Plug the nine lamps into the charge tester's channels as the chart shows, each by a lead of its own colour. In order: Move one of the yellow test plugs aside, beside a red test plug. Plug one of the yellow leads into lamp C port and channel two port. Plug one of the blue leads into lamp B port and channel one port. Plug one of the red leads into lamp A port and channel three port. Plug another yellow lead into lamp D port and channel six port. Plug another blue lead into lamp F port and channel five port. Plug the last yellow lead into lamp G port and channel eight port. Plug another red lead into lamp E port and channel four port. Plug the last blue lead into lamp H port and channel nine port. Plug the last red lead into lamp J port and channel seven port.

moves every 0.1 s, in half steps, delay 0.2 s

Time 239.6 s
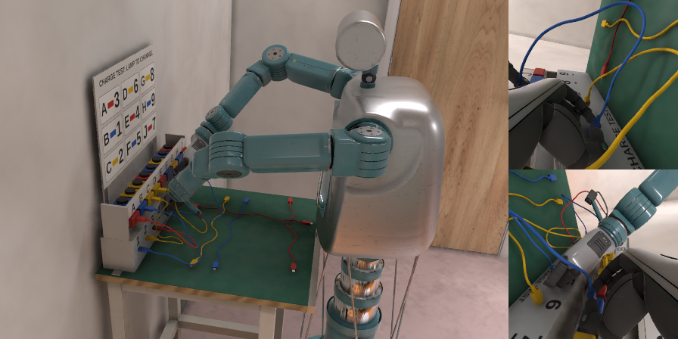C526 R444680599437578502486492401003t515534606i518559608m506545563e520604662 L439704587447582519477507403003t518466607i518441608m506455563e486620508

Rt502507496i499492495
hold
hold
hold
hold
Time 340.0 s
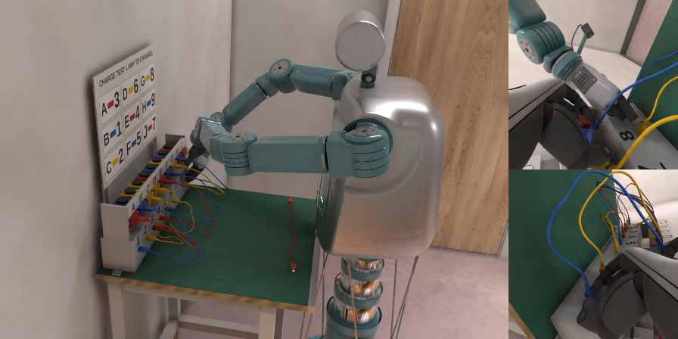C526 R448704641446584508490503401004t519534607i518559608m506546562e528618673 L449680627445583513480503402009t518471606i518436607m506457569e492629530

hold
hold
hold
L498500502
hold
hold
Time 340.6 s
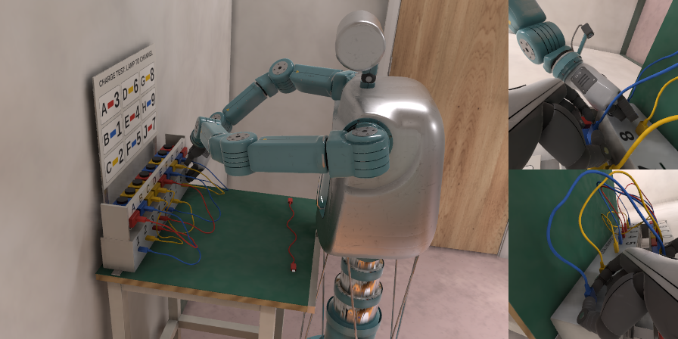C526 R448704641446584508490503401004t519534607i518559608m506546562e528618673 L449680627445583513480503402009t518470606i518436608m507457574e492629531

hold
L500504498498502502500
L502506498497502505500
L504508497497502505500
L504506499499502504500
L502504500
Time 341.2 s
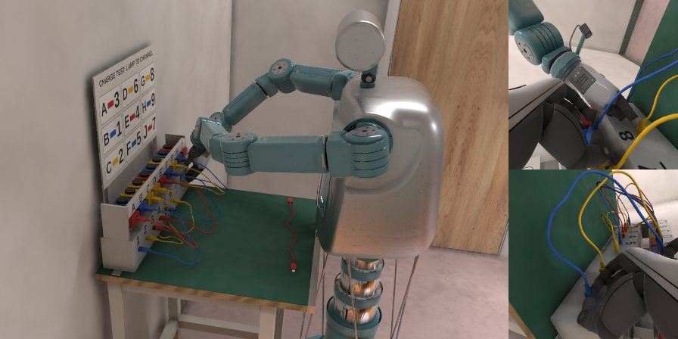C526 R448704641446584508490503401004t519534607i518559608m506546562e528618673 L450681627444582513479501402009t518470606i518436608m507457574e492629531

hold
hold
Lt500498500i500503500
Lt500495500i501505500
hold
Lt500498500i500501500
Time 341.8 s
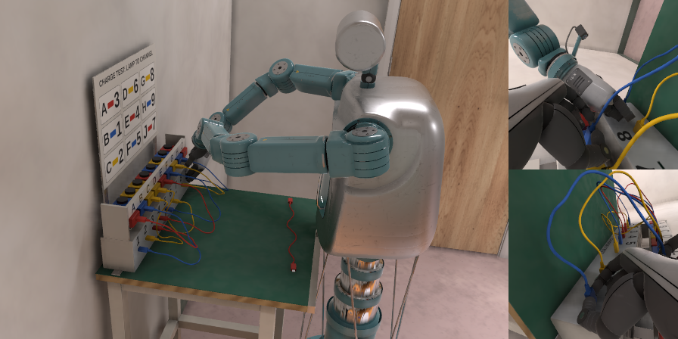C526 R448704641446584508490503401004t519534607i518559608m506546562e528618673 L450681626443581513478500402007t518469606i518438608m507457574e492629530

Lt500498499i500503499m500500499
Lt500501500i500501500m499500500
Li500502499
Lt500496498i501506497m500500498
Lt500499500i500501500m500500501
Rt498516491 Lt500496499i500503499m500500499
Lt499501502i499496502m500500502
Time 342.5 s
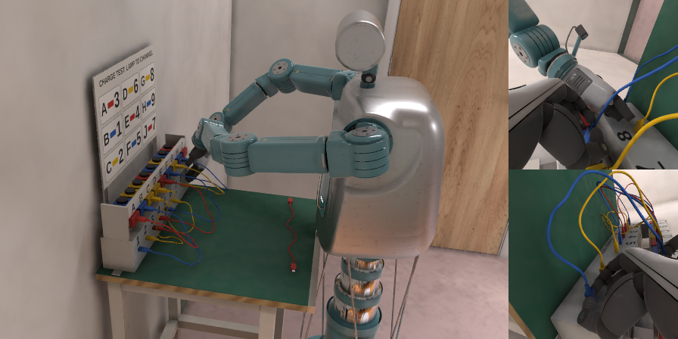C526 R448704641446584508490503401004t519534607i518559608m506546562e528618673 L450681626443581513478500402000t518465605i519444606m506457573e492629530

Lt500501501
hold
L498500500
L494500501
L492500501
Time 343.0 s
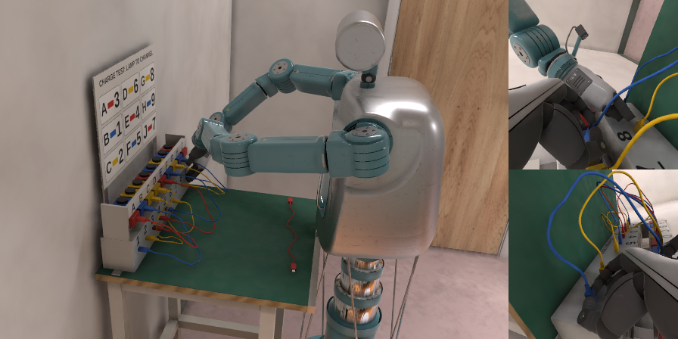C526 R448704641446584508489503401004t519534607i518559608m506546562e528618673 L450681626443581513478500402001t518465606i518441608m506457574e492629530

L492498499
L492498499500498500500
L490496502t497501501
L488498502
L488498502
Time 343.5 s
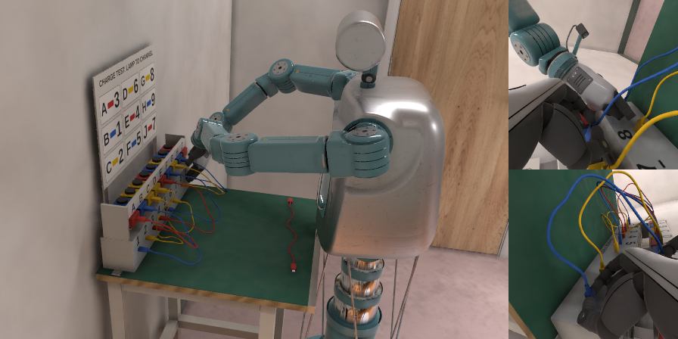C526 R448704641446584508489503401004t518534607i518559608m506546562e528618673 L449681626443581513479500402001t520465606i518440608m506457574e492629531

L486498501t495500501
L484498501t494500501
L484498501t492499501
L484498503
L482496503t490499500
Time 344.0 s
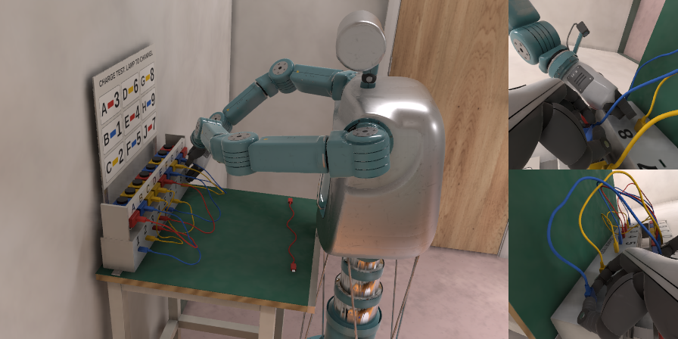C526 R448704641446584508489503401004t518534607i518559608m506546562e528618673 L449681627443581512479500402002t522466606i518440608m506457574e493629531

hold
L482498501t489499500
hold
Lt489501501
Lt488501501
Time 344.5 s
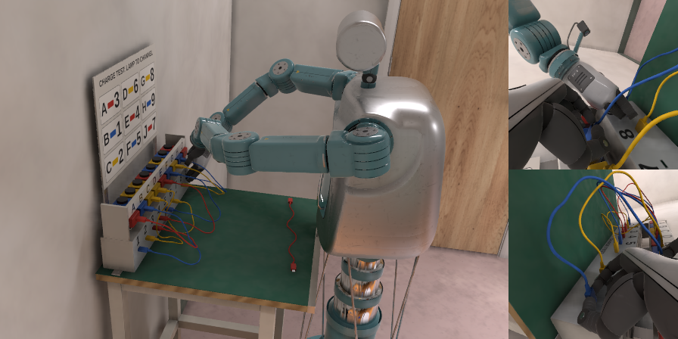C526 R448704641446584508489503401004t518534607i518559608m506546562e528618673 L449681627443581513479500402000t521464605i518440608m506457574e493629532

L482498499t488502502
Lt488502502
hold
Lt488502503
Lt488503503
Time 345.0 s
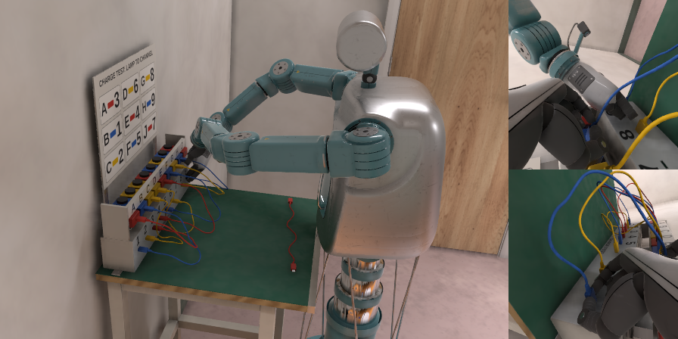C526 R448704641446584508489503401004t518534607i518559608m506546562e528618673 L449681627443581513479500402000t519464605i518440608m506457574e493629532

hold
Rt499514492i504483489 Lt487503503
R496502501t499507497i502492496 L482500499
R498502502t500499500i501500500 L487502498
Ri500501500 L489502498t487503503
R498502502t500498501i499502500 L491500498t489505502i500498500
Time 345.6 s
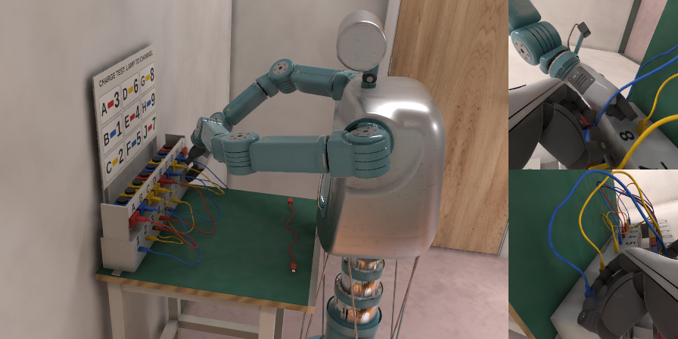C526 R448704641446584508489503401004t518534607i519559609m506546562e528618673 L450681627443581513479501402001t517465606i518440608m506457574e493629532

Rt500497500i499502500 L491500498t489510502i499495500
Rt500495500i500504500 Lt491511502
Rt500497500i500504500 Lt493511502
Rt500499500i500503499 Li500499500
Rm500499504 Lt495507502
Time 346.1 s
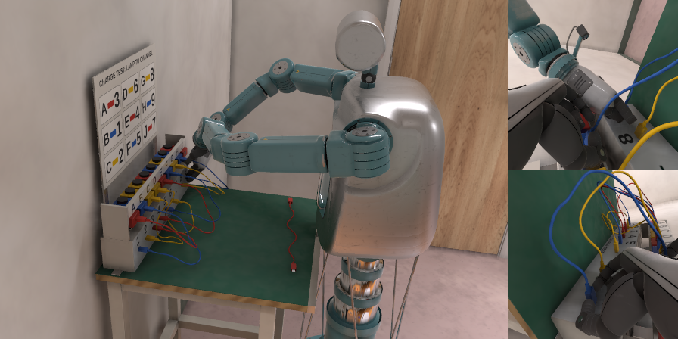C526 R448704641446584508489503401011t518529607i518564609m506546562e528618674 L451681628443581513479501402009t512470607i518436608m506457574e493629531

Rm500498507 Lt505499499
Rm500499508 Lt509497499
Ri499499500m500499507 Lt510495498
Rt499500500m500500505 Lt507496498
Ri500499500 Lt505497498
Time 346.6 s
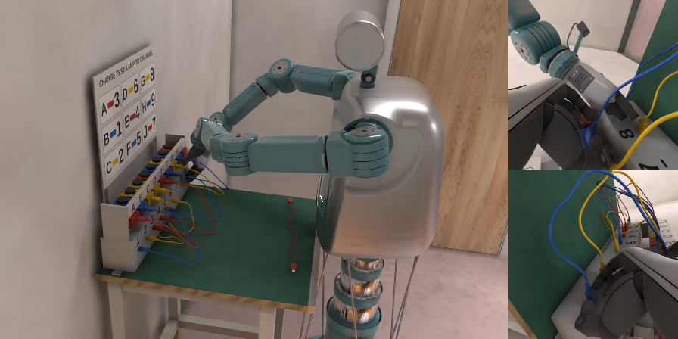C526 R448704641446584508489503401010t518529607i518565608m506544570e528618673 L449681627442581513479500402012t514473607i518436608m506457574e493629531

Rm500500502 Lt503498498
Lt500499500
Lt499501501
Lt498501501
L499496496498510500500
L497494494498522498500
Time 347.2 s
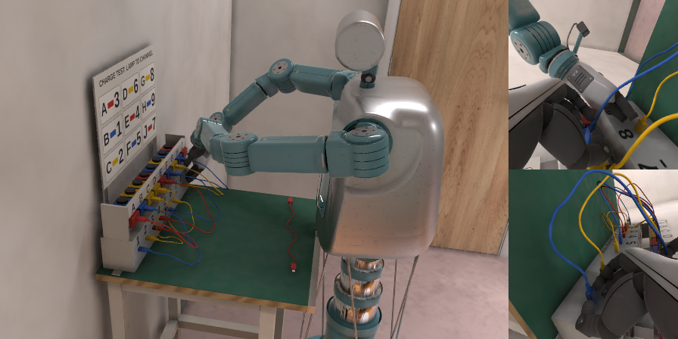C526 R448704641446584508489503401010t517529607i518565608m506543574e528618673 L449681627443581513479500402009t518470606i518436608m506457574e493629531

L495492493500526498500
L497494494500524498500
L497496496500516498500
hold
hold
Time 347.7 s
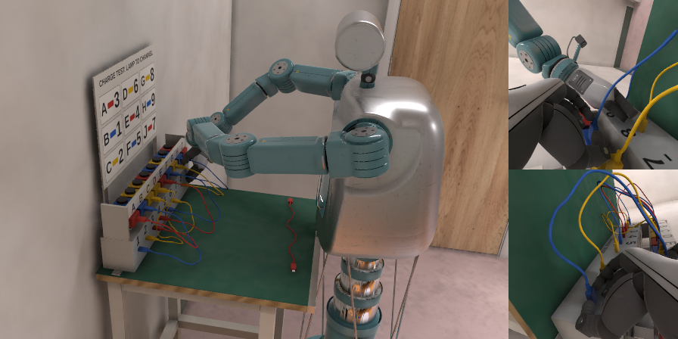C526 R448704641446584508489503401010t517529607i518565608m506543574e528618673 L448680626447582522461500408009t517470606i518435608m506457574e492630530

Lt500498500i500503500
Lt500495500i500505500
Li500501500
Li500499499
Li500499499
Lt500499500
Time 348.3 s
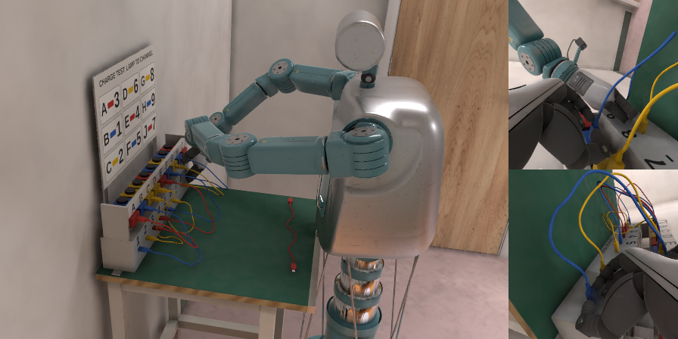C526 R448704641446584508489503401010t517529607i518565608m506543574e528618673 L448680626447582522461500408004t517466606i518437608m506457574e493630530

Lt500499500
Lt500498500
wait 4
Lt500499500
Lt500503499i500502499
Lt501497497i501507497m500500498
Lt501491494i502512494m500500497
Lt502486492i503516491m500500497
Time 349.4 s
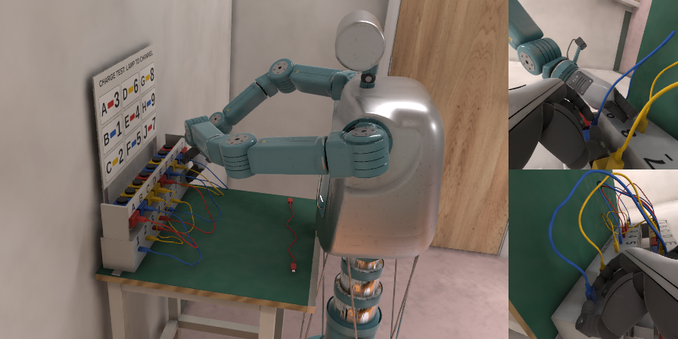C526 R448704641446584508489503401010t517529607i518565608m506543574e528618673 L448680626447582522461500408003t518464606i518436608m506457574e492630530

Lm500500497
Lm500500497
Lm500500497
Lm500500497
Lm500500497
hold
Lm500500497
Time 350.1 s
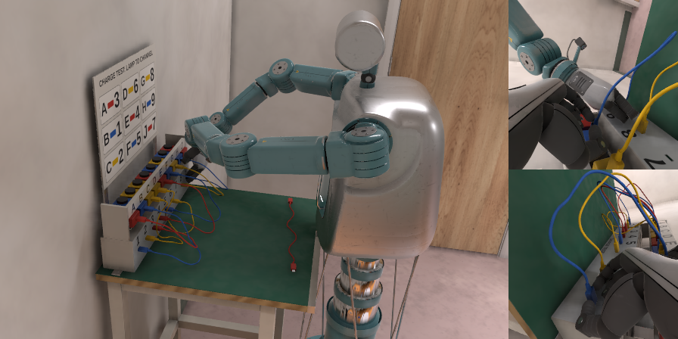C526 R448704641446584508489503401010t517529607i518565608m506543574e528618673 L448680626447582522461500408001t518463605i518437608m506457566e493630530

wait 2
L504500499m500499498
L506500499
L510500498e496492491
L514500497
L516500499
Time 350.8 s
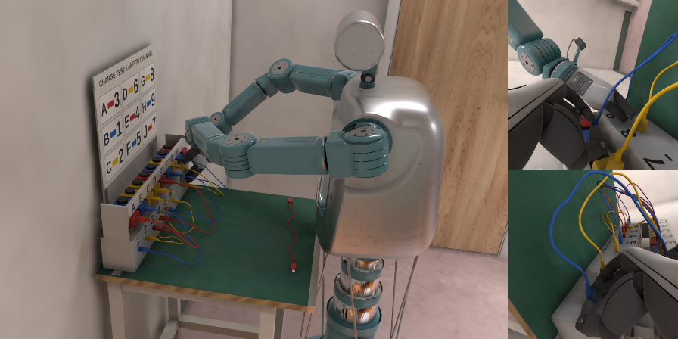C526 R448704641446584508489503401010t517529607i518565608m506543574e528618673 L449680626447582522461499408002t518463606i518437608m506456563e492629530

L518498501t502485491i503516492m500499500
L508498499t501491496i501508498
hold
Lt499504503i499499504m500501511
Lt499500503i500501504
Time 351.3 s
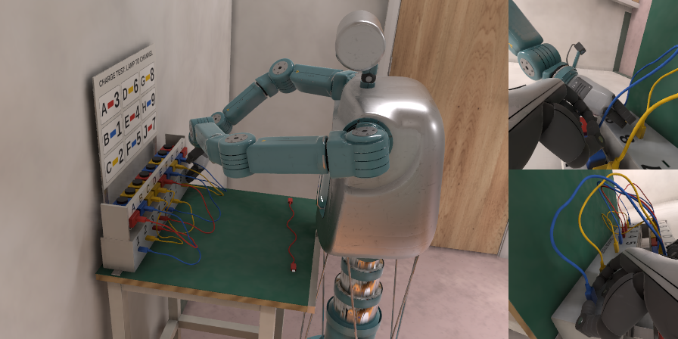C526 R448704641446584508489503401010t517529607i518565608m506543574e528618673 L451680625447582522461500408000t518457604i519446605m506455563e491629528

Li500502503m500501510
Lt500497501i501504500
Lt500496500i501505499
Lt500495500i501506498
hold
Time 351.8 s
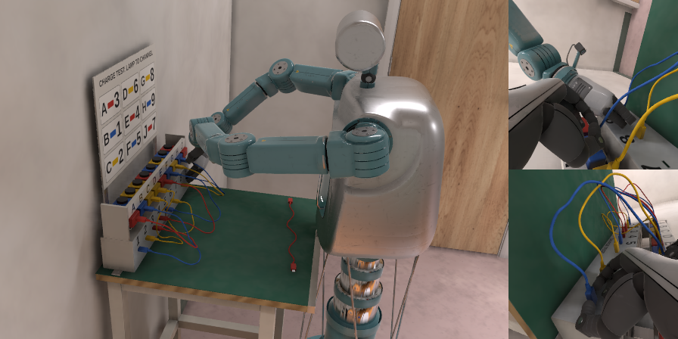C526 R448704641446584508489503401010t517529607i518565608m506543574e528618673 L451680625447582522461500408000t518458607i519447609m506457574e491629528

Lt500496497i500505497m500500499
Lt502489492i502512492m500500497
Lt503483487i504517487
Lt503481486i504518486m500500497
Lt503482487i504517487m500500497
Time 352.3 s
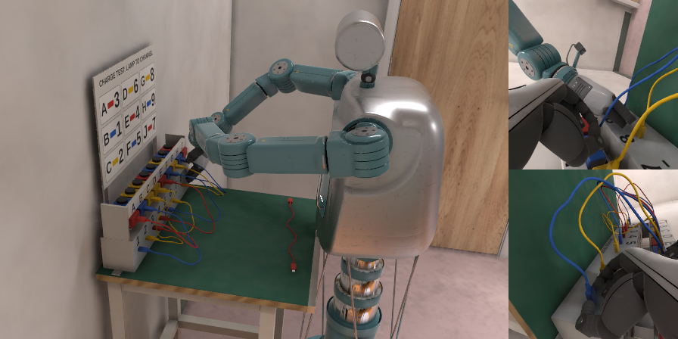C526 R448704641446584508489503401010t517529607i518565608m506543574e528618673 L451680625447582522461500408000t517457607i519448608m506456572e491629528

Li504517488m500500497
Lt502493495i502507495m500500497
Lt501496496i501505497m500500497
Lt501497497i500503498m500500497
Lt501495497i498504497m500500497
R502498500 L502496500t502488492i501510493m500500497
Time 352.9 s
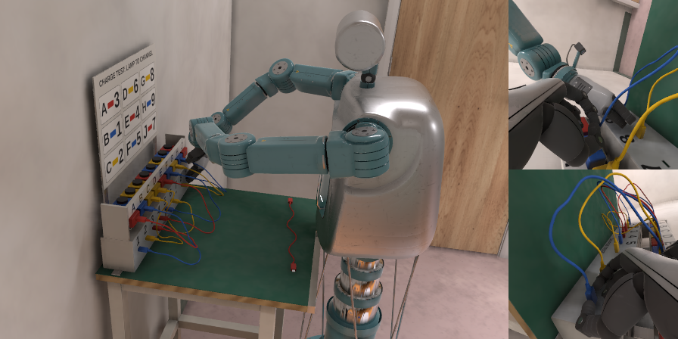C526 R448704641446584508489503401010t517529607i518565608m506543574e528618673 L451680625447582522461500408000t517458607i521449608m507456567e491629528

R508490499 L506486501500498500500t503482488i503516489m500499498
R518478501 L508478501500494500500t503483488i503515489m500499498
R530470507 L510480500500486500500t503488492i503511493m500500497
R535466516 L511486502500480500500t502490493i502508494m500500498
R536468520 L511492502500478500500t501498496i501501497m500500502e500496498
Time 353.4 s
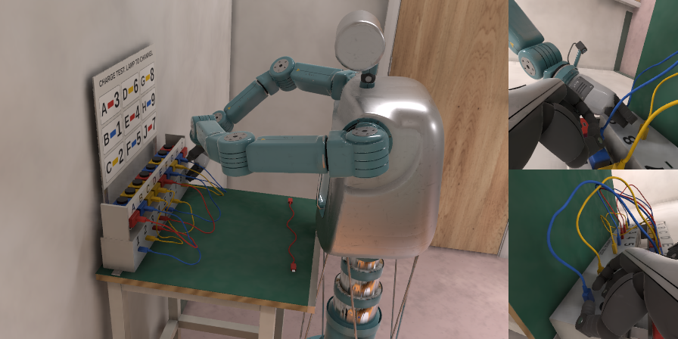C526 R451701641446584508489503401010t517529607i518565608m506543574e531613676 L452677625446582521464500407000t517458606i519448608m507455564e490626527

R535470522 L511494502502480500500t501509500i500490500m500501505e502508500
R528476519 L508496501502482500500t500516501i499484501m500501510e501508504
R521482512e524490518 L504498499500488500500m500500509e500502502
R511492506 L502500500i499492501
R503498504 L500500500500498500500t500502500i499499500m500500503
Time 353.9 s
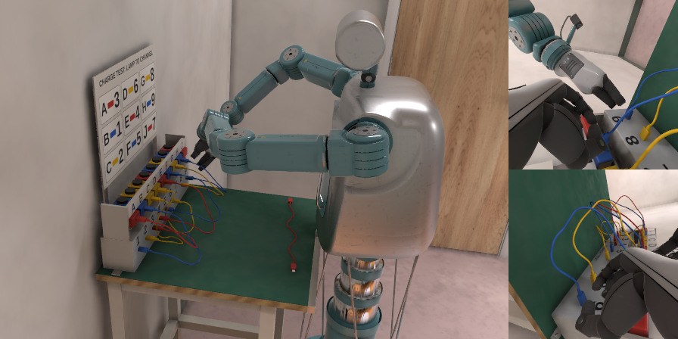C526 R459693646446584508489503401010t517529607i518565608m506543574e539607683 L455675625444582512480501402006t517468606i519437608m507457569e490626527

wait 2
Li500501500
Lt500499500i500501500
L498502500t500497500i500503500
L490512502t500497499i500502499
L484522503498500500500t500500499i500501500
